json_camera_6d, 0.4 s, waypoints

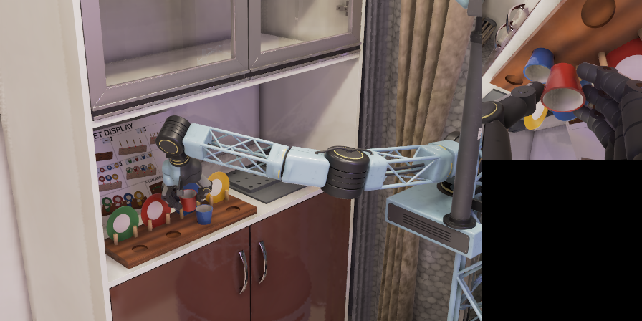R -158 108 1992, 7 63 77, -100 1 9, 45, tips 0 -34 176, 30 27 178, 0 35 178, -30 28 177. Camera 970, -1 -93 -37
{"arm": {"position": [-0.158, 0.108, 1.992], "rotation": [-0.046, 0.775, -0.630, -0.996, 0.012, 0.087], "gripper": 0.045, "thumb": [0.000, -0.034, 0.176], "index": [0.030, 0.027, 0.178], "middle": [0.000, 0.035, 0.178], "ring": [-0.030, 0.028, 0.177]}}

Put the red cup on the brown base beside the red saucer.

{"arm": {"position": [-0.201, 0.158, 1.958], "rotation": [-0.045, 0.679, -0.732, -0.999, -0.008, 0.054], "gripper": 0.031, "thumb": [0.000, -0.032, 0.175], "index": [0.030, 0.028, 0.177], "middle": [0.000, 0.028, 0.177], "ring": [-0.030, 0.030, 0.177]}}
